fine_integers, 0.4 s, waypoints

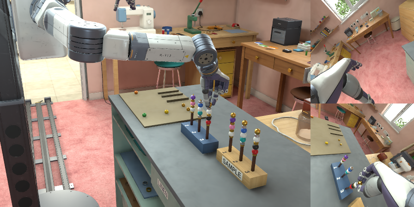R 521 -533 178, 1 0 -100, 81 59 1, 9, tips 15 34 125, 23 58 125, 6 58 126, -10 40 66, -21 39 59. L 501 375 385, 0 0 -100, -96 -29 0, 96, tips 15 12 123, 21 -106 124, 4 -106 125, -13 -107 122, -28 -104 102. Base. Camera -22 -1452 591, 33 87 -37, 93 -36 0
52054,-53333,17777,14148,27968,71,945,1482,3395,12483,2348,5842,12522,594,5838,12598,-978,4012,6576,-2138,3899,5917,50076,37456,38482,25195,-18736,-13,9600,1503,1197,12309,2111,-10566,12424,399,-10619,12530,-1255,-10691,12154,-2815,-10436,10223,0,0,0

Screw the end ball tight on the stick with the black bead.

51966,-53385,17720,17750,25909,56,0,1533,4177,12231,2323,5598,12458,592,5531,12426,-978,4013,6484,-2128,3900,5819,50012,37476,38486,25194,-18735,-6,9600,1502,1196,12309,2111,-10564,12424,399,-10617,12531,-1256,-10692,12153,-2815,-10435,10223,5,17,-1
